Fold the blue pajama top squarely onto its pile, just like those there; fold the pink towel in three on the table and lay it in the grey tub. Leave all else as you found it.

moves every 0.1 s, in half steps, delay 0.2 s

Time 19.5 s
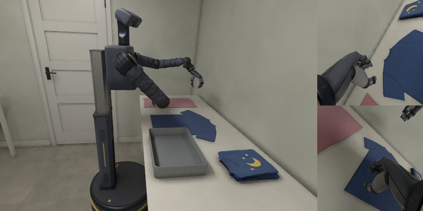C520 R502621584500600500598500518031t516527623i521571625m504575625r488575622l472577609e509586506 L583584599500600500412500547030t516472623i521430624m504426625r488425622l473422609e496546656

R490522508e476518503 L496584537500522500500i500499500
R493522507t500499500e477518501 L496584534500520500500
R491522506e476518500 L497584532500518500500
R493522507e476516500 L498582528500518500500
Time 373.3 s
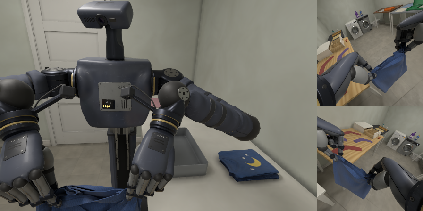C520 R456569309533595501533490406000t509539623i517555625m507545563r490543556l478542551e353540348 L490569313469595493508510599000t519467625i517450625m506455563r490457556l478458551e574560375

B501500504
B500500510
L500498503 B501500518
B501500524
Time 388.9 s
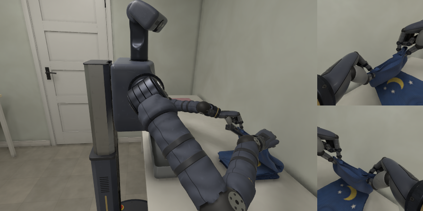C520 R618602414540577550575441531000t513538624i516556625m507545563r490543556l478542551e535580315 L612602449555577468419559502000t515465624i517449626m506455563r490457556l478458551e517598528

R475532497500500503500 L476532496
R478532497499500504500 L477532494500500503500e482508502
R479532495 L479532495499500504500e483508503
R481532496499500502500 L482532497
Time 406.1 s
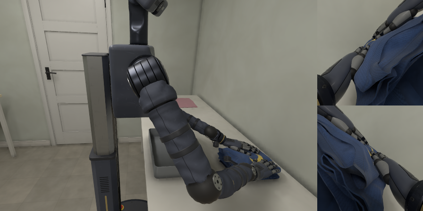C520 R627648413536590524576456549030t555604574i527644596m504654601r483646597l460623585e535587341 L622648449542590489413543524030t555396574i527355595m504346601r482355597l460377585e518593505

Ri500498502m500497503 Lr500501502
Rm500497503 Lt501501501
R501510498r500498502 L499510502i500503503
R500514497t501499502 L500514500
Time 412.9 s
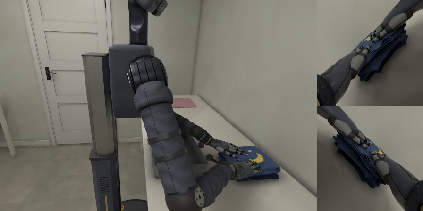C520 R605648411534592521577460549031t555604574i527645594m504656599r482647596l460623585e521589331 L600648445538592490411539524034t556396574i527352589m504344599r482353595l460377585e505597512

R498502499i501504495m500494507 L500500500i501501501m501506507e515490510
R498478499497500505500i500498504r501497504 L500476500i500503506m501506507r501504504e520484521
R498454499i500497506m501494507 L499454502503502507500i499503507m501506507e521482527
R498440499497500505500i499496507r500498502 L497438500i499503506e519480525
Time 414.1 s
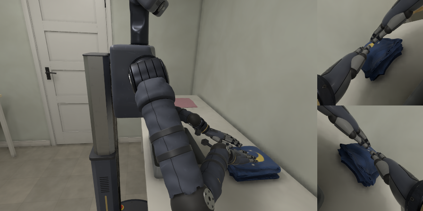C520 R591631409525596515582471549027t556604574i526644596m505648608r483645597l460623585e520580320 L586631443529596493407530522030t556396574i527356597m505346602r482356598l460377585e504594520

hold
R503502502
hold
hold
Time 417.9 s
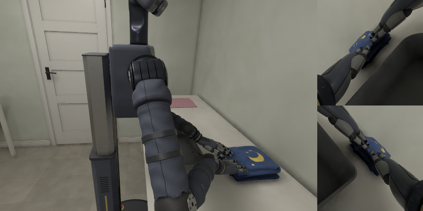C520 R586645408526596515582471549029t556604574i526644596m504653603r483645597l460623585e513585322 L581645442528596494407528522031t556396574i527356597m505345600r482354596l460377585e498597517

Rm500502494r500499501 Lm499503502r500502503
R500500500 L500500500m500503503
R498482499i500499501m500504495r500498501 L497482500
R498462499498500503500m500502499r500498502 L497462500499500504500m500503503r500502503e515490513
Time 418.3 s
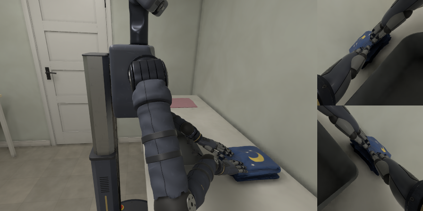C520 R586645408525596514582471549031t556604574i526644596m504656596r482646596l460623585e514585322 L581645443528596494407529522030t556396574i527356597m504346600r482354596l460377585e498597517

R498446499498500503500m500497506 L499446502m500501502e520486517
R498436496498500503500m500495508r500501500 L499438502502500504500m500499499r500500499
R499432494498502506500m500497505 L499432504501498506500r500498497
R502428494497504508500m500498503 L498428506501496508500m500499499r500499498
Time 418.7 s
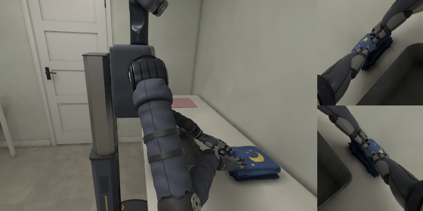C520 R585637408523596513583473549031t556604574i526643597m504656598r482644598l460623585e517581319 L580637443526596494406527522029t556396574i527356597m504348603r482356599l460377585e501595520

R506426492496508509500r500501498 L500426510503492509500
R507426490496508509500m500499501e537470489 L502426514502490511500e537488499
R509428484495508511500 L505426518502492511500
R509428480493508510500r500501498 L507428522502492511500
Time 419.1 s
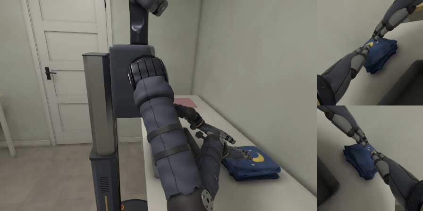C520 R585621406518598510586479546029t556604574i526643597m504653602r483645598l460623585e523575316 L580621444521598496404521519030t556396574i527356597m504347602r482355597l460377585e507593520

R510432478494508508500 L506432523502492511500
R512438479496508509500 L506438523502492511500
R512446479496508509500 L506446523501492508500
R511454481497506508500 L507454522503494507500
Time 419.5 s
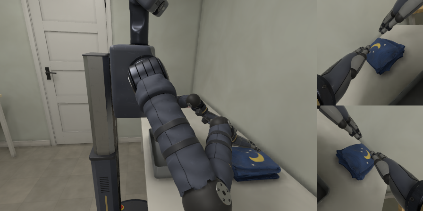C520 R587607402512599506590487541029t556604574i526643597m504653602r483643601l460623585e529568314 L581606449513599498402513513030t556396574i527356597m504347602r482355597l460377585e514589520

R506472487 L505472513
hold
L499500502
hold
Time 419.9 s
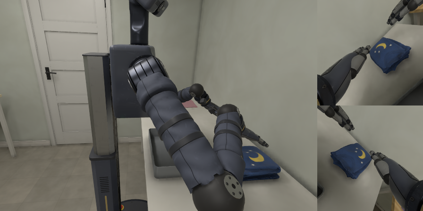C520 R589599398508600504592491538029t556604574i526643597m504653602r483642601l460623585e532565313 L582599453509600500401509510030t556396574i527356597m504347602r482355597l460377585e518587520

hold
hold
R502502501
L502502501
R501500498 L503502500
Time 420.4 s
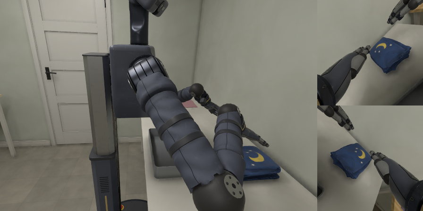C520 R589599398508600504592491538029t556604574i526643597m504653602r483642601l460623585e532565313 L582599453509600500401509510030t556396574i527356597m504347602r482355597l460377585e518587520

hold
hold
hold
Lt503502501i499502502m500501501
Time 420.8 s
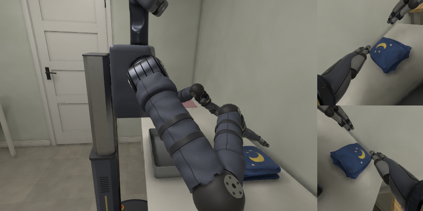C520 R589599398508600504592491538029t556604574i526643597m504653602r483642601l460623585e532565313 L582599453509600500401509510030t556396574i527356597m504347602r482355597l460377585e518587520

Lt519519511i496510510m499522517r500509508l501501502
Lt521547530i492521519m499569522r502546523l502518514
Lt499575543i490529521m501600490r506589506l511562515
Lt456589540i493528517m503580458r507589466l518579484
Lt445570521i496518509m503538452r505555451l514558461
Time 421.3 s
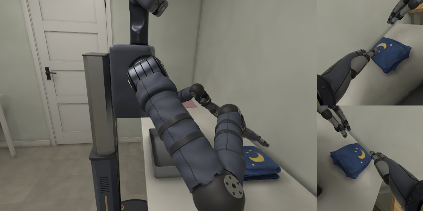C520 R589599398508600504592491538029t556604574i526643597m504653602r483642601l460623585e532565313 L582599453509600500401509510028t576440603i519376615m503418623r485406620l464402602e518587520

Lt458537505
Lt482519497r501502489l504502483
Lt490508497r500500494
Rt503498501i500499502m500499501r500501499 Lt494505498r500499495l501500497
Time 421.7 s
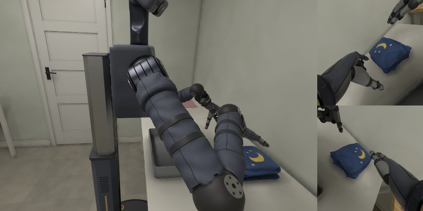C520 R589599398508600504592491538029t556604574i526643597m504653602r483642601l460623585e532565313 L582599453509600500401509510067t521507625i515395624m506456575r490461571l478461563e518587520

Rt518481512i496491510m499481515r500495504l500498502
Rt521453530i492478519m499428521r502453521l502481514
Rt500425544i491469522m501399488r505411503l511438514
Rt457411539i493477514m503418459r506411463l517422485
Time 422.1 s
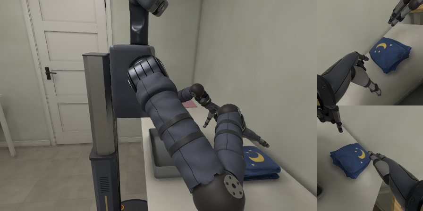C520 R589599398508600504592491538029t573586586i522634607m503625621r483630612l461617590e531565313 L582599453509600500401509510072t515512623i515395624m506456575r490460566l479461560e518587520

Rt445429521i496483508m502463457r505449446l513443461
Rt455458504r502486463l511478465
Rt478482497m500498493l505498485
Rt491493498m500500495r500500495l502500494
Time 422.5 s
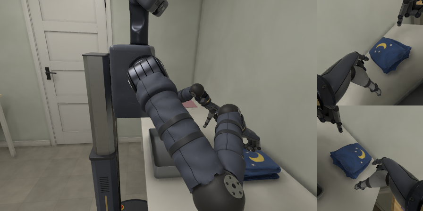C520 R589599398508600504592491538065t525495625i515607623m506543579r490540571l477539566e531565313 L582599453509600500401509510072t515512623i515395624m506456575r490460566l479461560e518587520

Rt496497499 B500500503
Rl500500498 B498500510
Rl500500499 B496500521
B494500533
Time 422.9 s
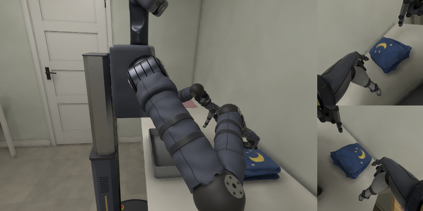C520 R589599399508600504591491539072t515488623i515606623m506543575r490540566l479539560e532565314 L582599454509600500401509509072t515512623i515395624m506456575r490460566l479461560e516587520

R498498503 L496498502 B492500545
R499500504 L498498503 B491500554
L498500503499498502500 B489499563
B488499569
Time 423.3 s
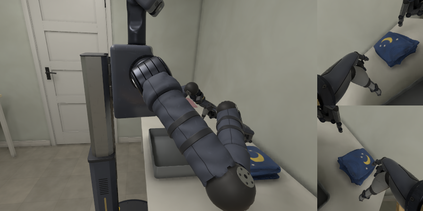C520 R589599414507600505586491550072t515488623i515606623m506543575r490540566l479539560e543565322 L574599467509600501400509496072t515512623i515395624m506456575r490460566l479461560e501587525

R499498502 B487499574
B486499577
B486499580
B486499580
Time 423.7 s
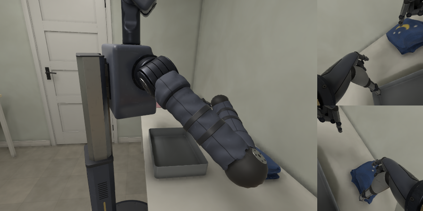C520 R584599439506600506573491568072t515488623i515606623m506543575r490540566l479539560e559566339 L557599488508600502404508474072t515512623i515395624m506456575r490460566l479461560e474587528

B486499577
L500500500 B487499573
B488499568
B489499561
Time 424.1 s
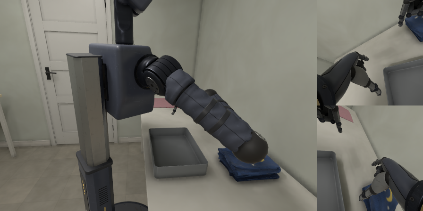C520 R572599463505600507556491583072t515488623i515606623m506543575r490540566l479539560e571566360 L535599505507600504412508453072t515512623i515395624m506456575r490460566l479461560e445588525

B490499552
R501500498 B493500542
B495500531
L503500500 B497500519
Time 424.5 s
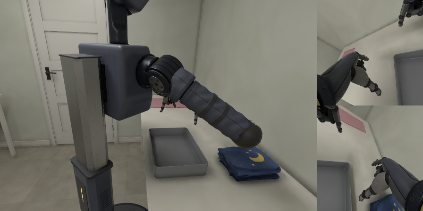C520 R561599478504600508542491590072t515488623i515606623m506543575r490540566l479539560e576566377 L518599513507600505421508439072t515512623i515395624m506456575r490460566l479461560e426588519

R501502498 B498500509
R502500497 L504500498 B500500507
B501500515
R500500500 B503500528
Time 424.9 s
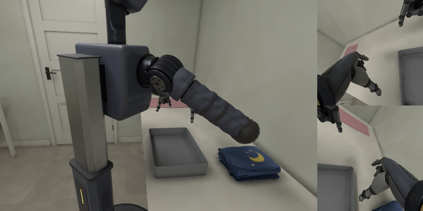C520 R558599481503600508538491592072t515488623i515606623m506543575r490540566l479539560e577565380 L514599515506600505423508436072t515512623i515395624m506456575r490460566l479461560e422588517

L498500503 B504500540
R497500505 L497500505 B504500550
B505500559
B506500566
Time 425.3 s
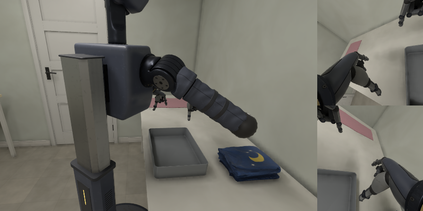C520 R551599494502600509528491596072t515488623i515606623m506543575r490540566l479539560e581565395 L504599522505600506431508428072t515512623i515395624m506456575r490460566l479461560e412588514

L498500499 B506500572
R499500502 L497500500 B506500576
B507500579
B508500581
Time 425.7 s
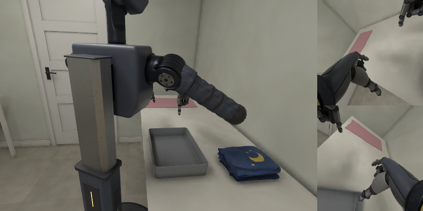C520 R534599515500600509507491599072t515488623i515606623m506543575r490540566l479539560e584566425 L482599533504600507447508415072t515512623i515395624m506456575r490460566l479461560e394587506

B507500580
B507500578
B506500573
B506500567
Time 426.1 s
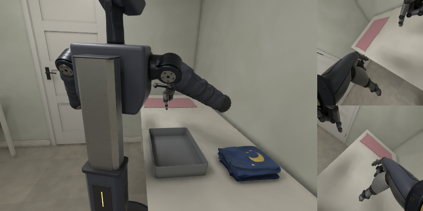C520 R511599534498600508484491598072t515488623i515606623m506543575r490540566l479539560e580566458 L456599539502600508468508406072t515512623i515395624m506456575r490460566l479461560e376587492

B505500559
B505500550
L503500500 B504500540
R503500500 B503500529
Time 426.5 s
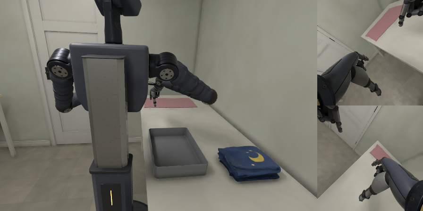C520 R490599544497600508467491594072t515488623i515606623m506543575r490540566l479539560e572566482 L435599539501600508486508401072t515512623i515395624m506456575r490460566l479461560e365587479

B502500517
R504500498 L503498500
B504500500
B509500499
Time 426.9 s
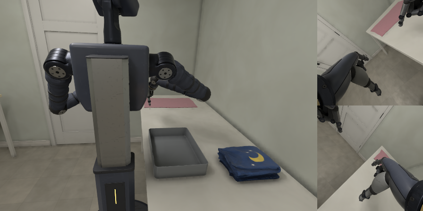C520 R483599547496600508461491592072t515488623i515606623m506543575r490540566l479539560e569565490 L428599539501600508492508401072t515512623i515395624m506456575r490460566l479461560e362588475

B515500500
L498504506500502500500 B521500500
B527500501
L499502502500500500500 B532500501
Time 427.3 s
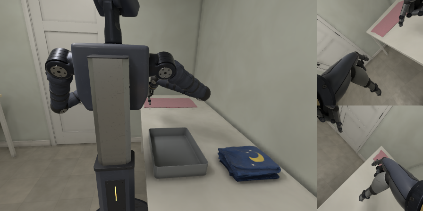C520 R483599552496600508462491592072t515488623i515606623m506543575r490540566l479539560e568565495 L429599545501600509491509401072t515512623i515395624m506456575r490460566l479461560e362588481

L500500500 B537500502
B542500501
B547500501
B552500501
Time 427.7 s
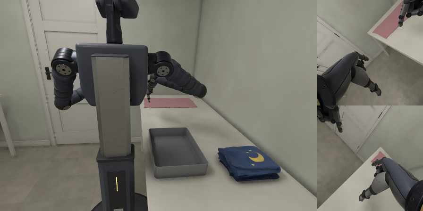C520 R481599567496600508461491592072t515488623i515606623m506543575r490540566l479539560e566565510 L426599560501600509491509401072t515512623i515395624m506456575r490460566l479461560e359588496

B556500501
B560500500
B563500500
B566500500
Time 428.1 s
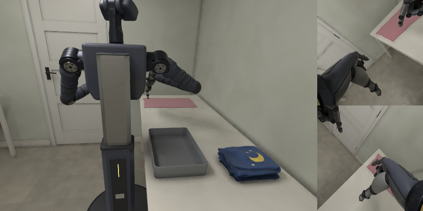C520 R477599591496600508461491592072t515488623i515606623m506543575r490540566l479539560e563565534 L423599583501600509491509401072t515512623i515395624m506456575r490460566l479461560e356588519

B569500500
B572500500
B573500500
B574500500
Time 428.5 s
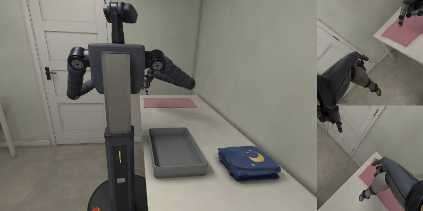C520 R473599620496600508461491592072t515488623i515606623m506543575r490540566l479539560e558565563 L418599612501600509491509401072t515512623i515395624m506456575r490460566l479461560e352588548

B575500500
B576500500
B575500500
B575500500
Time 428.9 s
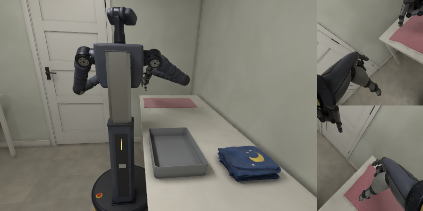C520 R468599652496600508461491592072t515488623i515606623m506543575r490540566l479539560e554565594 L414599644501600509491509401072t515512623i515395624m506456575r490460566l479461560e347588580

B574500500
B573500500
B570500500
B568500500
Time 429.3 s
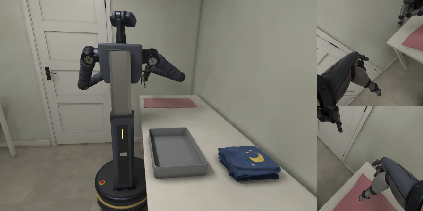C520 R464599683496600508461491592072t515488623i515606623m506543575r490540566l479539560e549565626 L409599676501600509491509401072t515512623i515395624m506456575r490460566l479461560e343588611

B566500500
B563500500
B559500500
B554500500
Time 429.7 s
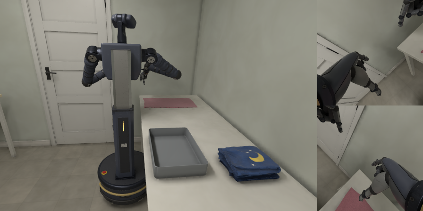C520 R460599711496600508461491592072t515488623i515606623m506543575r490540566l479539560e545565654 L405599704501600508491509401072t515512623i515395624m506456575r490460566l479461560e339588639

B550500500
B546500500
B542500500
B536500500
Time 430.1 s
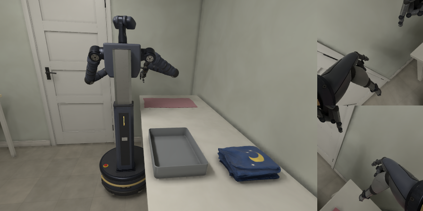C520 R457599733496600508461491592072t515488623i515606623m506543575r490540566l479539560e542565675 L402599725501600508491508401072t515512623i515395624m506456575r490460566l479461560e335588661

B531500500
B525500500
B519500500
B513500500
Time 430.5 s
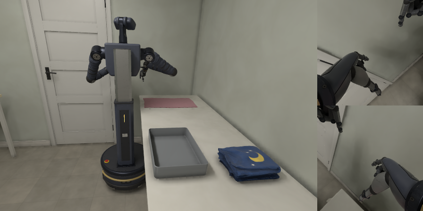C520 R455599747496600508461491592072t515488623i515606623m506543575r490540566l479539560e540565689 L400599739501600508491508401072t515512623i515395624m506456575r490460566l479461560e333588674

B508500499
hold
B500500494
B500500488
